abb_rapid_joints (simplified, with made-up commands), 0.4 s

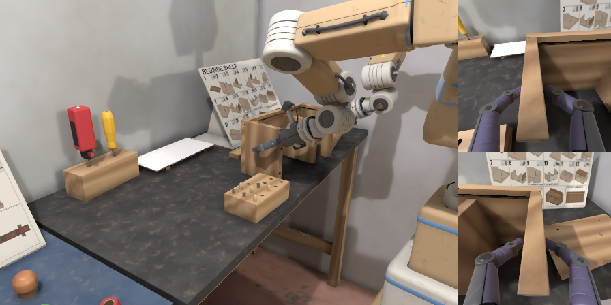R joints 83 6 -122 103 -75 -74 -72, 491 -135 96, 87 0 -50, 0 -100 0, 34, tips 0 -26 146, 0 25 146. L joints 84 9 -122 105 -72 -75 -76, 489 150 95, 87 0 -50, 0 -100 0, 33, tips 0 25 146, 0 -25 146. Torso joints 506. Base. Camera -78 883 430, 64 -68 -36, -73 -69 0
T_ROB_R: MoveAbsJ [83.5,5.5,-122.0,102.6,-75.4,-73.8,-71.7], v10, fine, tool0;
T_ROB_R: g_MoveTo 33.6;
T_ROB_R: Set_thumb [0.0,-25.5,145.8];
T_ROB_R: Set_index [0.0,24.7,146.4];
T_ROB_L: MoveAbsJ [83.5,9.3,-122.4,105.3,-71.6,-75.5,-76.1], v10, fine, tool0;
T_ROB_L: g_MoveTo 33.2;
T_ROB_L: Set_thumb [0.0,25.3,146.0];
T_ROB_L: Set_index [0.0,-24.5,146.1];
Set_torso [506.4];
Set_base [0.0,0.0,0.0];

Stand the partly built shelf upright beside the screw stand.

T_ROB_R: MoveAbsJ [74.8,0.8,-130.7,89.7,-67.2,-93.3,-72.3], v150, fine, tool0;
T_ROB_R: g_MoveTo 32.4;
T_ROB_R: Set_thumb [0.0,-23.6,145.8];
T_ROB_R: Set_index [0.0,22.3,146.4];
T_ROB_L: MoveAbsJ [76.1,2.6,-133.2,92.2,-64.7,-93.7,-72.3], v150, fine, tool0;
T_ROB_L: g_MoveTo 32.0;
T_ROB_L: Set_thumb [0.0,22.8,146.0];
T_ROB_L: Set_index [0.0,-22.7,146.2];
Set_torso [503.9];
Set_base [-0.1,-0.2,0.0];
